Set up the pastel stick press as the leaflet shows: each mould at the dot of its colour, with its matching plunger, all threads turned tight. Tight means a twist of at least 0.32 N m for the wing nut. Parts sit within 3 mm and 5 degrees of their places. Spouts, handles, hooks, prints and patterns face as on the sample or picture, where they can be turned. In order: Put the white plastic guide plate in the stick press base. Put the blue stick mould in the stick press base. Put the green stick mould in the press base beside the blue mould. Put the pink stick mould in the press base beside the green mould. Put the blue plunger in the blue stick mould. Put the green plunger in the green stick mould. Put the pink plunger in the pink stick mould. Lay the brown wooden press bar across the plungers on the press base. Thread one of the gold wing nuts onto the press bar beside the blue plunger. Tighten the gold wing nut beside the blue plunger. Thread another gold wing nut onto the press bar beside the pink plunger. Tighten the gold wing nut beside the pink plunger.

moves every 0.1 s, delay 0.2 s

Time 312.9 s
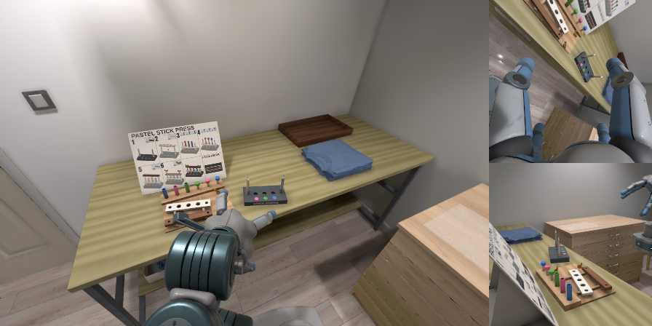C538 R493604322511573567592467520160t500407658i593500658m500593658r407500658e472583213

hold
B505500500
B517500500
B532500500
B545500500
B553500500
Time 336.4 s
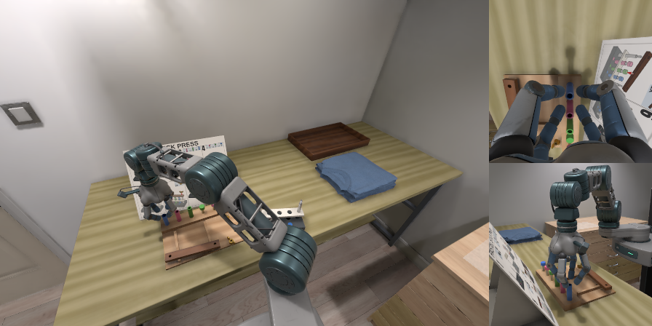C538 R418653375501600500539499592035t500473658i527500657m500527658r473500657e479575337

R501509500
R500504500
hold
R500500500
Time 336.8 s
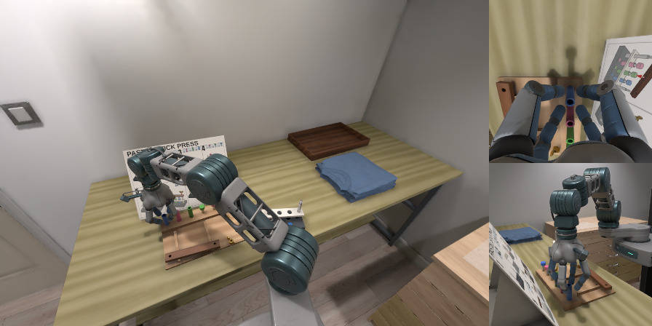C538 R418658375500600500539500592035t500473658i527500657m500527658r473500657e479577338

hold
Rt500505500i495500500m500495500r505500500
hold
Rt500505500m500494500
Rt500506500i495500500m500494500r505500500
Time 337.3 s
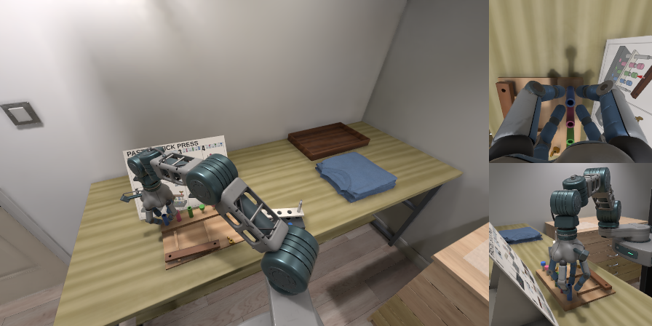C538 R418658375500600500539500592029t500476658i525500657m500524658r476500657e479577338

Rt500505500i495500500m500494500r505500500
Rt500506500m500494500r505500500
Rt500506500i495500500m500494500r505500500
Rt500506500i495500500m500494500r505500500
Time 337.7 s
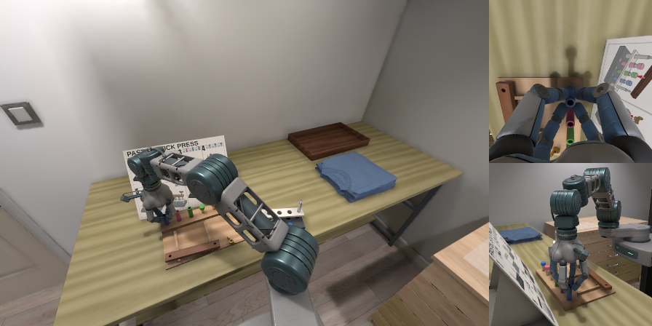C538 R418658375500600500539500592016t500482658i519500657m500518658r481500657e479577338

Rt500500499i495500500m500499499r505500500
Rt500504498i497500499m500494498r503500499
Rt500509495i491500494m500487493r509500494
Rt500514494i484500491m500481490r516500491
R500499500t500514493i482500490m500479488r518500490
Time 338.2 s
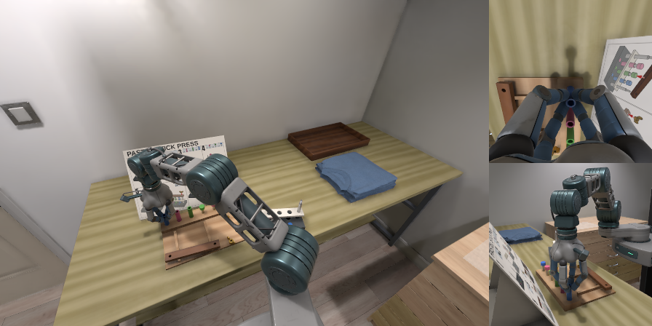C538 R418658375500600500539500592013t500484658i517500658m500517659r484500658e479577338

R500493500
R500486500
R500474500
R500464500500501500500
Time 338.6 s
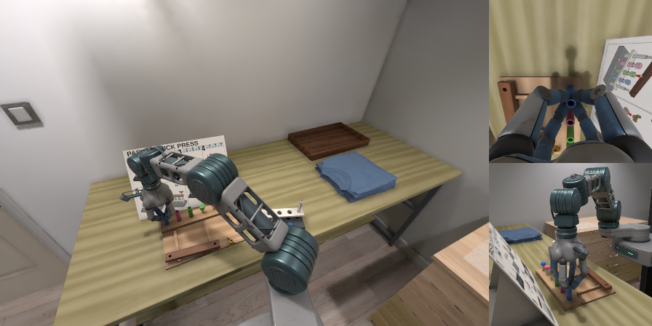C538 R418655375500600500539500592011t500485658i516500657m500516658r485500657e479576338

R503453500501503501500
R508449500502504502500
R523457501505504507500
R538471501508504511500
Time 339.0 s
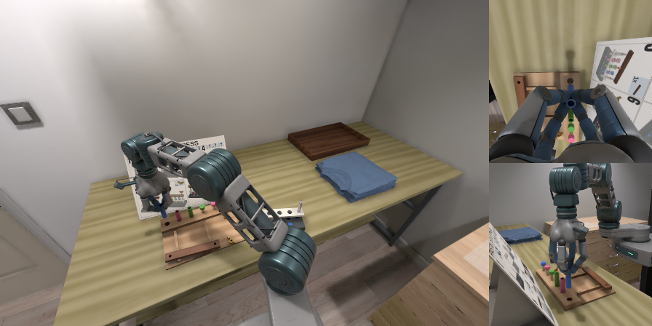C538 R420637375498600501542500591011t500485658i516500657m500516658r485500657e482570336

R550484501511503514500
R552494501512503515500
R554500501513503514500
R557501501513503512500
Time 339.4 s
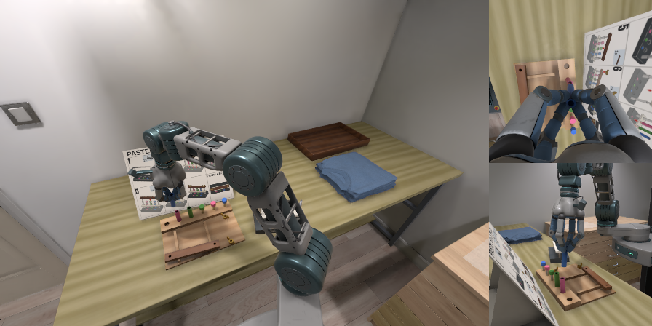C538 R437630376480597517547495588011t500485658i516500657m500516658r485500657e510557326

R558500501512503509500
R557501502511504507500
R557501502510505504500
R558501502508505501500
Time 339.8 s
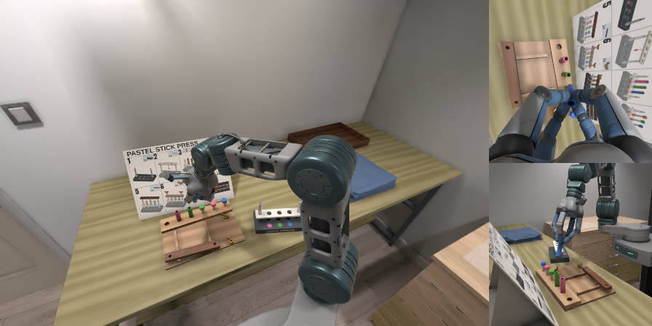C538 R460629377467588535553486584011t500485658i516500657m500516658r485500657e536550313

R557500502506505498500
R556500503503504496500
R556500503500504494500
R556500503497505492500
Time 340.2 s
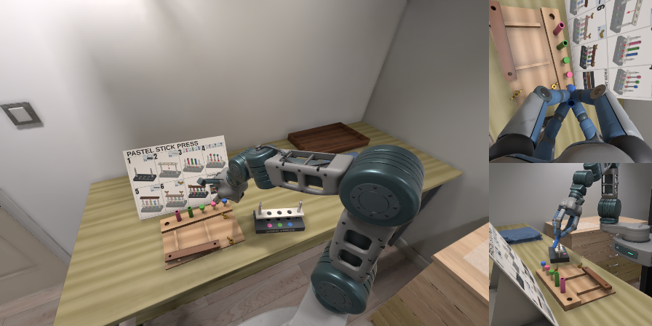C538 R485629378471584545558478579011t500485658i516500657m500516658r485500657e552549302

R556500504494505491500
R555499504490505490500
R555499505487505490500
R554499505485504490500
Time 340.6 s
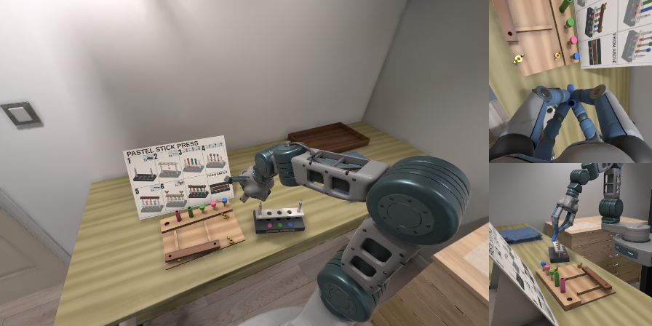C538 R509629379484590540560477576011t500485658i516500657m500516658r485500657e558549296

R553499505483504491500e499503518
R550501505481504493500e499505525
R546507504482503495500
R538514505484503497500
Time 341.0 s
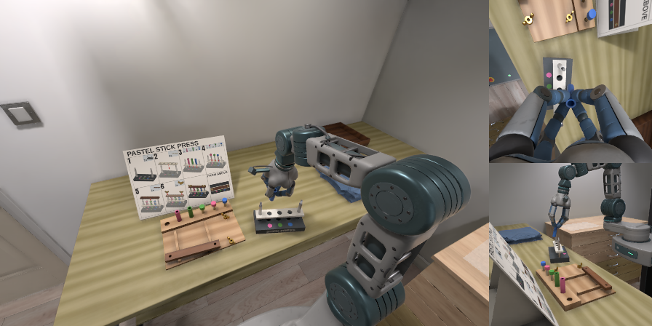C538 R531630380497598518563488577011t500485658i516500657m500516658r485500657e557550303

R527521503488503498500
R516525501493503499500
R506522501
R501516501
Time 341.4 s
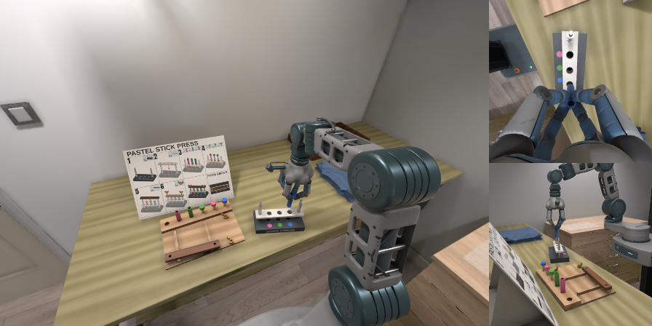C538 R543636381499600501565500576011t500485658i516500657m500516658r485500657e557552311

R501509500
hold
hold
hold
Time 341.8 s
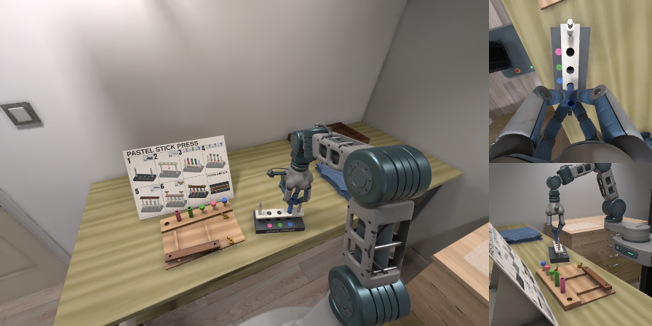C538 R544642381500600500566500575011t500485658i516500657m500516658r485500657e557553314

R499500500
R499501499
R500502499501500499500
R500503499
R500504499
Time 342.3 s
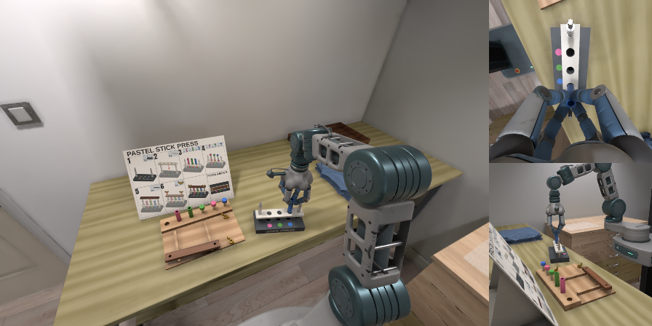C538 R544642381500600500566500575011t500485658i516500657m500516658r485500657e557553314

R500505500
R500505500
R500506500
R500506500
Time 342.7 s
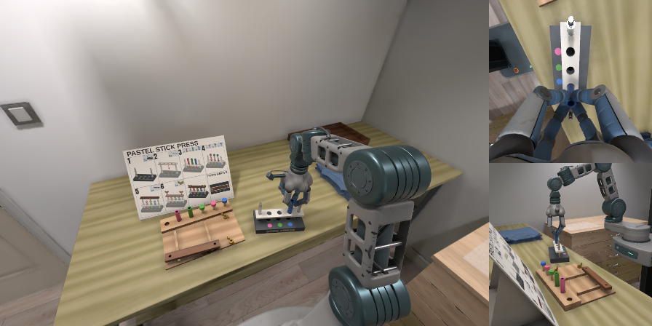C538 R544645381501600501566499575011t500485658i516500657m500516658r485500657e557553314

R500506500
R500505500
R499505500
R499506500
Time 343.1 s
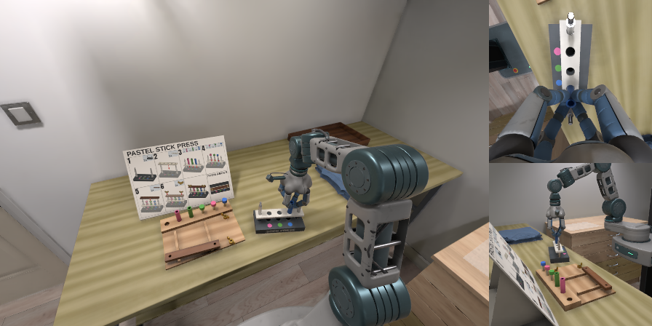C538 R544647381501600501566499575011t500485658i516500657m500516658r485500657e557553315

R500506500
R500506500
R500505500
R500506500
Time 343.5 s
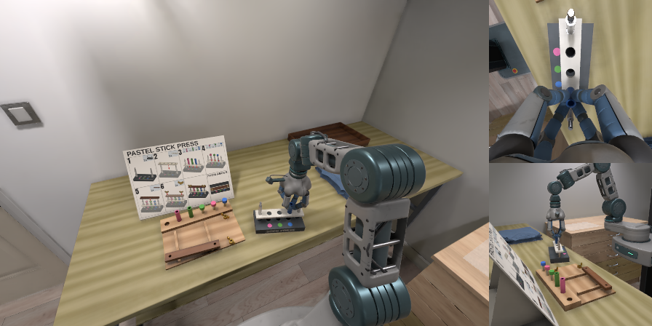C538 R544650381501600501566499575011t500485658i516500657m500516658r485500657e556554316

R500506500
R500506500
R500505500
R500505500
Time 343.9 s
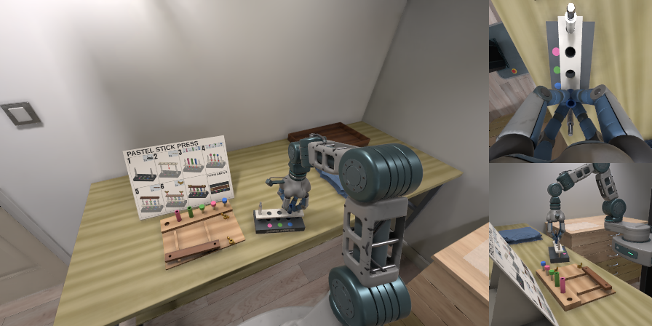C538 R544652381501600501566499575011t500485658i516500657m500516658r485500657e556554317

R500506500
R500506500
R500506500
R500505500
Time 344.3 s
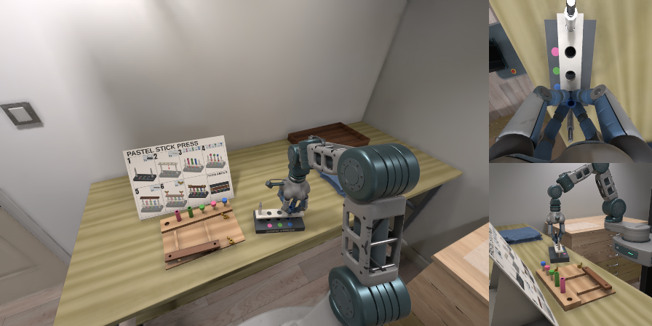C538 R544655381501600501566499575011t500485658i516500657m500516658r485500657e556555318

R500504500
R500502500
R500501500
hold
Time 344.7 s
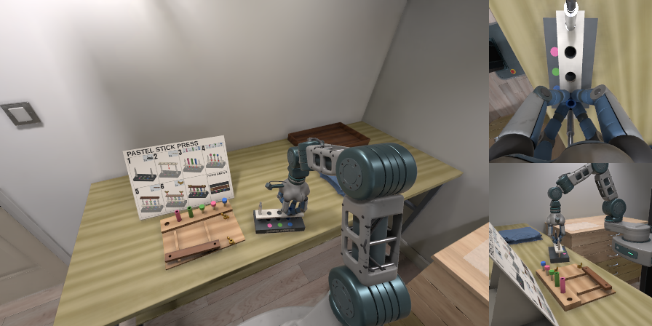C538 R544656381501600501566499575011t500485658i516500657m500516658r485500657e556555319

hold
Rt500506497i491500496m500489495r508500496
Rt500500501i501500500m500500501r501500500
Rt500498500i502500500m500502500r498500500
Rt500496500i504500500m500504500r496500500
Rt500489499i510500500m500510499r489500500
Rt500486499i512500500m500512499r487500500
Rt500491499i507500500m500508499r492500500
Rt500497500
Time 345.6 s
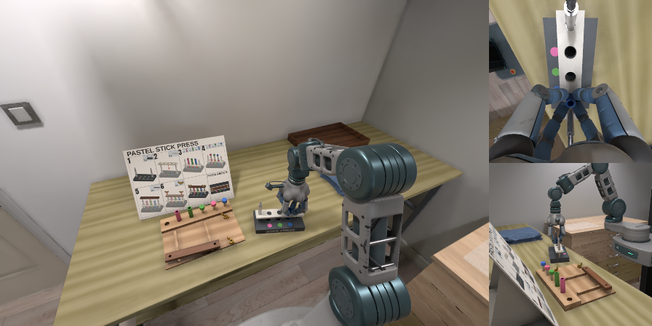C538 R544657381501600501566499575025t500478658i523500657m500522658r478500657e556555319

Rt500501500
Rm500499500
R500496500
R500490500
R500480500
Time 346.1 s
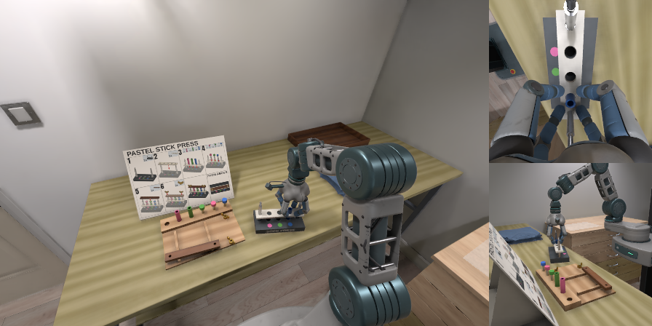C538 R544656381501600501566499575037t500472657i528500657m500528658r472500657e556555319

R499470500500499500500
R498459500500497500500
R496451500501496500500
R487454500506496501500
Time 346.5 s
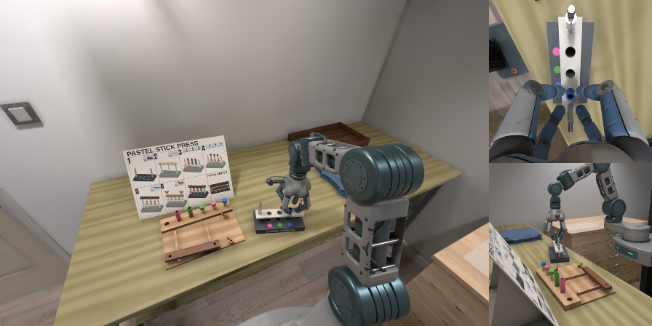C538 R544647381501600501565499576036t500472657i528500657m500527658r472500657e556552314

R474468500513496502500
R464485499517496503500
R460497499518496504500
R457505499518497505500
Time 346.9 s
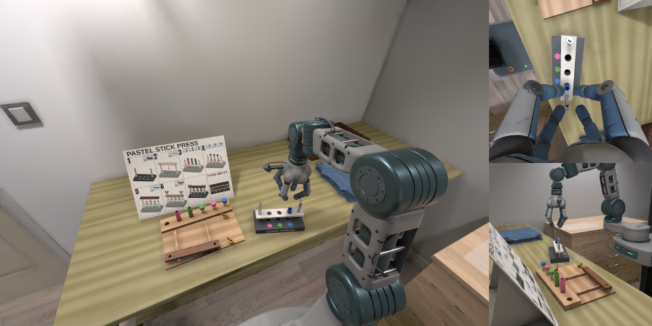C538 R536630381498599514560490579036t500472657i528500657m500527658r472500657e557549303

R453508500518496507500
R449510500517495509500
R447510500514495510500
R445510501510495509500
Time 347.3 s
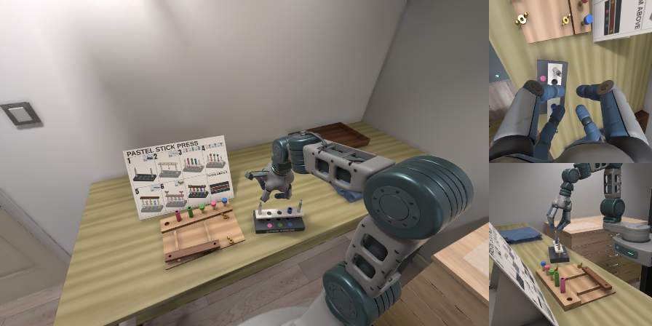C538 R517632382489592538558474578036t500472657i528500657m500527658r472500657e557549297

R444510501505495508500
R443511502500494506500
R443510502496494503500
R443509503492495500500e465508530
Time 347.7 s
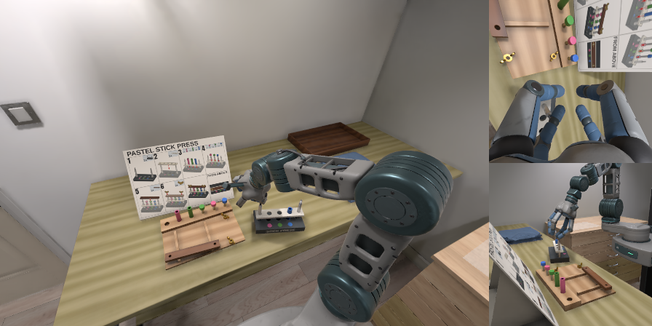C538 R494636382476585548555472578036t500472657i528500657m500527658r472500657e550549304

R443509503488495497500e459514534
R446509503486495494500e452514537
R448508504485496491500e447515538
R451508503485496489500
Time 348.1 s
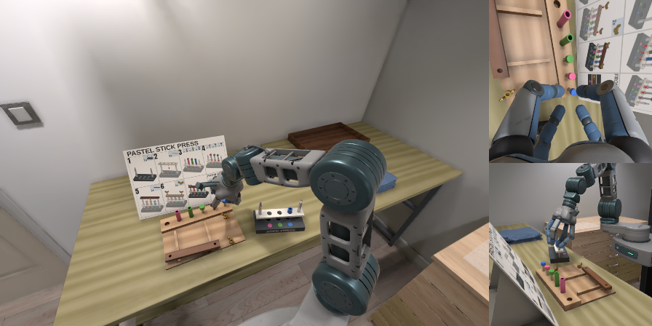C538 R470640383474591534549482585036t500472657i528500657m500527658r472500657e532554318

R455507502485496488500
R459507503486497488500
R463508503488498488500
R473510502491498491500
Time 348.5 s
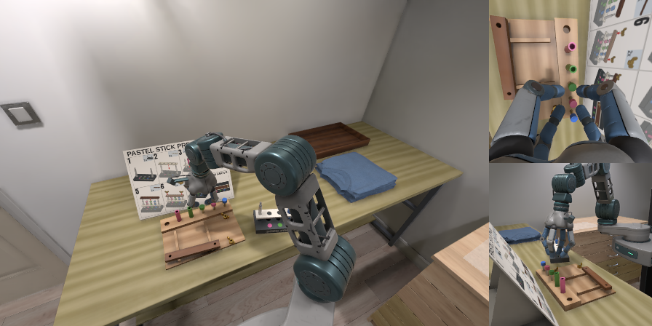C538 R451644384489599511542494591036t500472657i528500657m500527658r472500657e509562333

R485512500495498495500
R495511500
R499505500
hold
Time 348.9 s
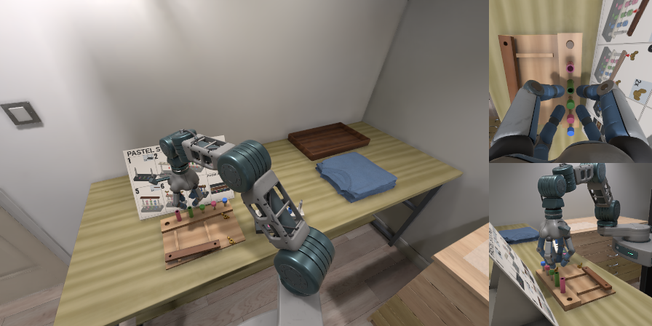C538 R442648384500600500539500592036t500472657i528500657m500527658r472500657e497568339

R500500500500500500500
R500500500
hold
R500501500
R500505500
R501511500
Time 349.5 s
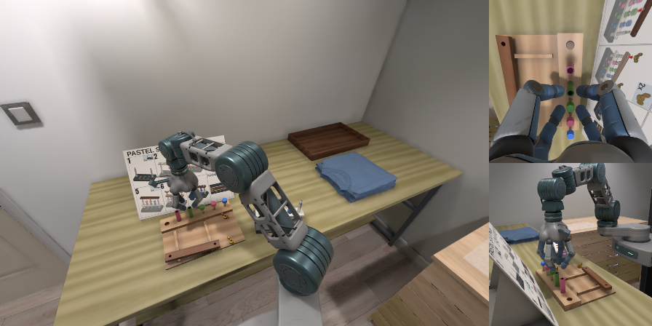C538 R441649384500600500539500592036t500472657i528500657m500527658r472500657e496569340

R501515500
R501517500
R500515500
R500512500
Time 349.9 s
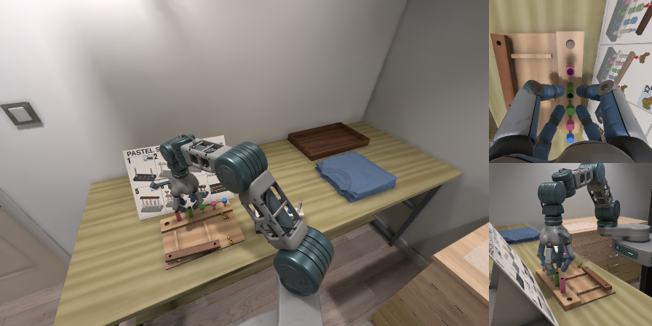C538 R441654384500600500539500592036t500472657i528500657m500527658r472500657e495570340

R500506500
R500502500
hold
hold
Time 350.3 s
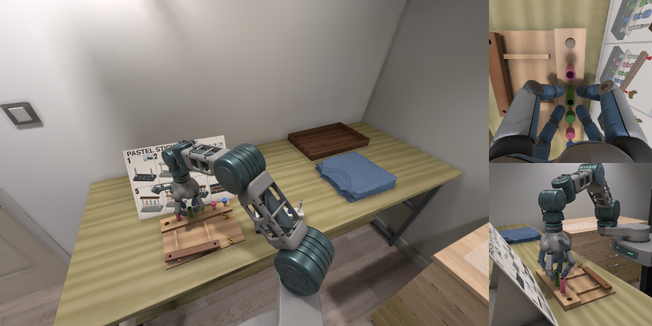C538 R441658384500600500539500592036t500472657i528500657m500527658r472500657e495571341

Rt500505500i495500500m500495500r505500500
hold
Rt500505500m500495500
Rt500505500i495500500m500495500r505500500
Rt500505500i495500500m500495500r505500500
Rt500505500m500495500r505500500
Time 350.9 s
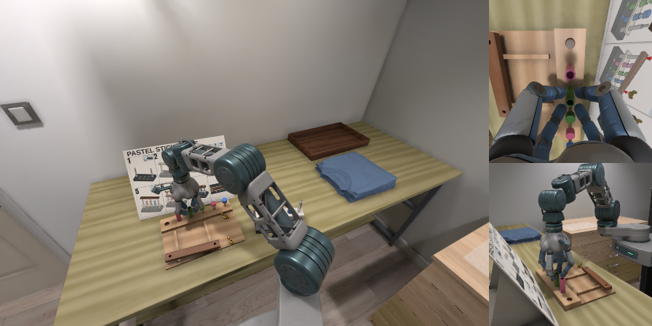C538 R441658384500600500539500592026t500477657i523500657m500522658r477500657e495571341

Rt500505500i495500500m500495500r505500500
Rt500505500i495500500m500495500r505500500
Rt500501500i495500500m500497500r505500500
Rt500502499i497500499m500496498r503500499
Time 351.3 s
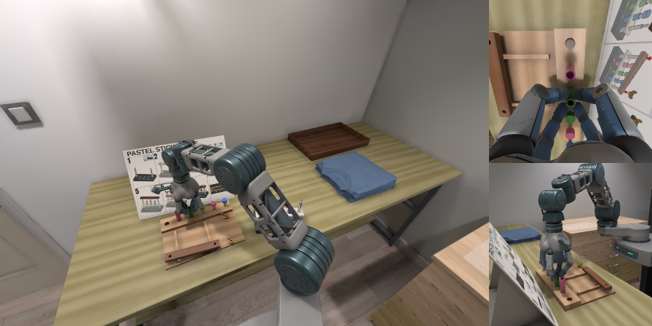C538 R441658384500600500539500592015t500483658i518500657m500518658r482500657e495571341

Rt500507496i491500495m500489494r509500495
Rt500512494i484500491m500483490r516500491
R500497500t500513493i482500489m500481489r518500489
R500490500t500512494i483500490m500482490r517500490
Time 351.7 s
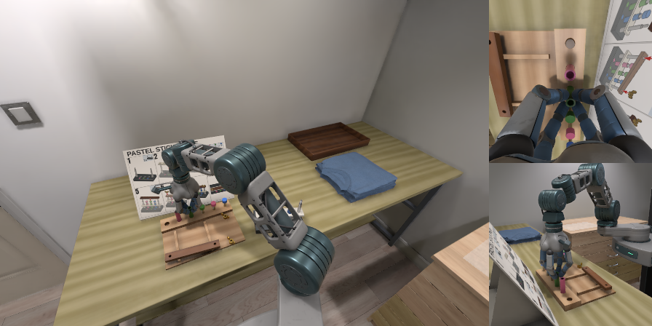C538 R441658384500600500539500592013t500484657i516500657m500516658r484500657e495571341

R500480500
R500469500500501500500
R505461500502503502500
R513458499505504505500
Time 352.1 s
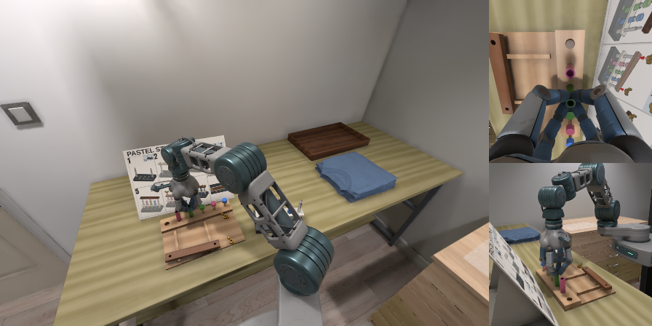C538 R441652384500600500539500592012t500485657i516500657m500515657r485500657e496569340

R524465498508504508500e541479479
R531479498511504511500
R537491497513503513500
R539496496514503513500
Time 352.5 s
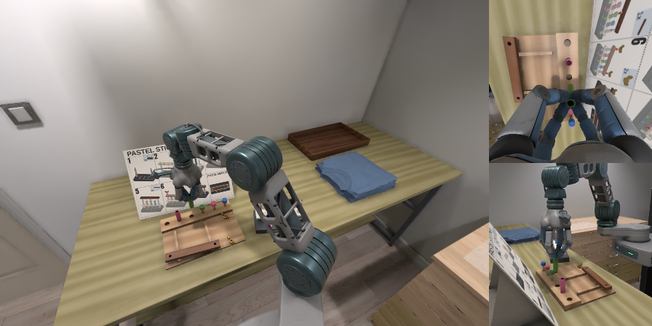C538 R448637384491599509544496590012t500485657i516500657m500515657r485500657e511560331

R543496496515503512500
R547497497515504511500
R552496497514504508500
R555496497512505505500
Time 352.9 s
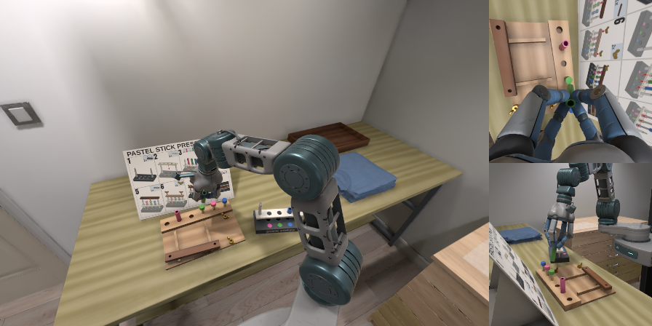C538 R464635383475592530550485585012t500485657i516500657m500515657r485500657e535552316

R556496497509505502500
R556496497504506498500
R555495498498506494500
R555495498492506491500
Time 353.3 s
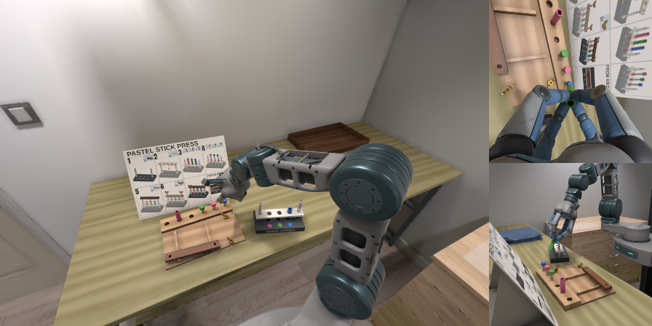C538 R487633382472584547557476578012t500485657i516500657m500515657r485500657e552549303

R553495499488505490500
R548496500485504490500
R542496501482504491500
R539497501481504491500
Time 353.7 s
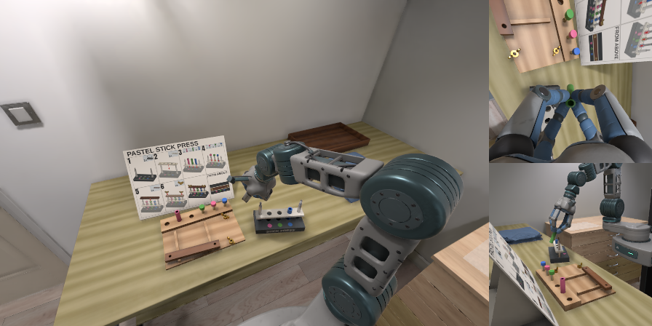C538 R510631381485591538560478577012t500485657i516500657m500515657r485500657e556549299

R536500501481504493500
R533506501482503494500
R527514501484503496500
R518522501489503497500
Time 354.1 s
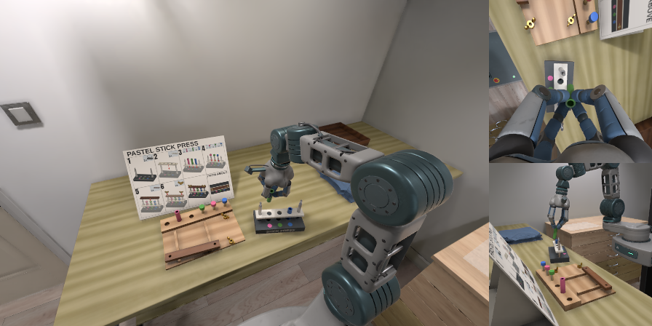C538 R527631381496599514563491577012t500485657i516500657m500515657r485500657e554550308

R510524501494503499500
R504520500497502499500
R502513499
hold
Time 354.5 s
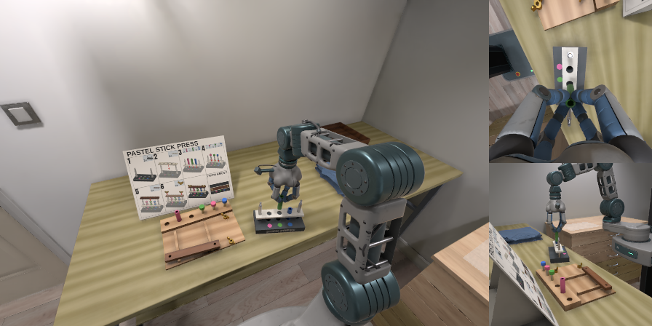C538 R534640380500600500566500576012t500485657i516500657m500515657r485500657e553552315

R500501500501501500500
hold
hold
hold
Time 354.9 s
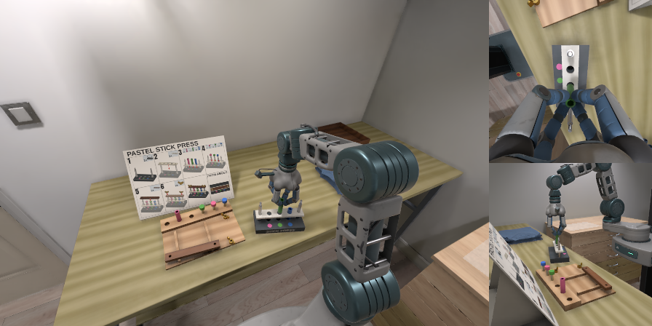C538 R534642380500600500566500575012t500485657i516500657m500515657r485500657e553552315

R499500500
R499501500
R499501499
R499501499501500499500
R499502500e502503499
R499503500
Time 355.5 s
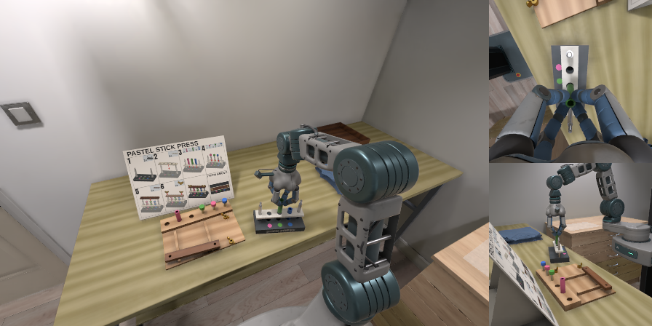C538 R533643380500600500566500575012t500485657i516500657m500515657r485500657e553552315

R501504500
R500505500
R499506500
R500506500
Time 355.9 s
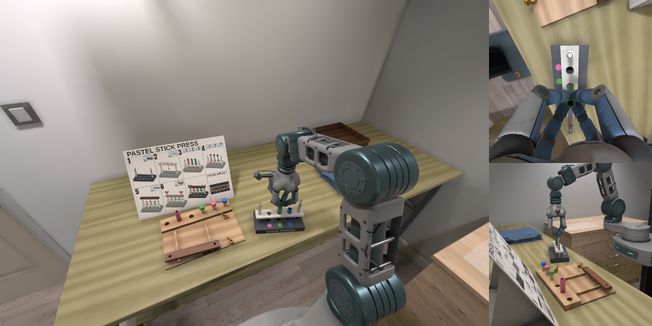C538 R533644380501600501566499575012t500485657i516500657m500515657r485500657e553553316

R500506500
R500505500
R500505500
R500505500
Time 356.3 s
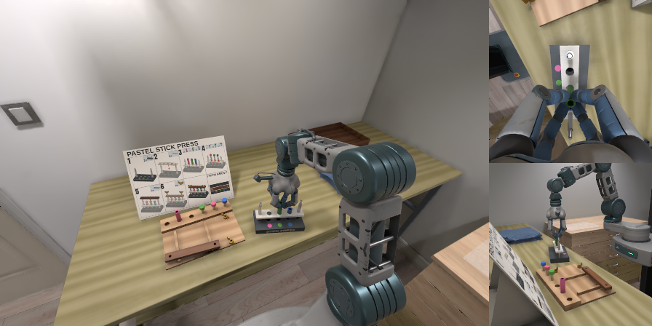C538 R533647380501600501566499575012t500485657i516500657m500515657r485500657e553553316

R500506500
R500506500
R499506500
R499505500
